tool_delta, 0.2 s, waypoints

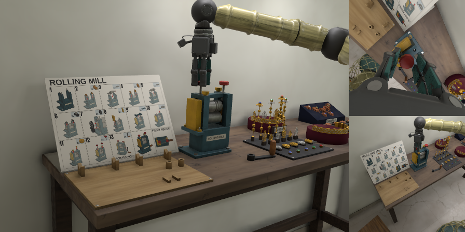R 98 145 1240, 1 100 0, 34 0 94, 42. Base. Camera 400, 1 22 98, 100 -4 0

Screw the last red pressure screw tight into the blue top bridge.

R499500500500500484460 B500500500
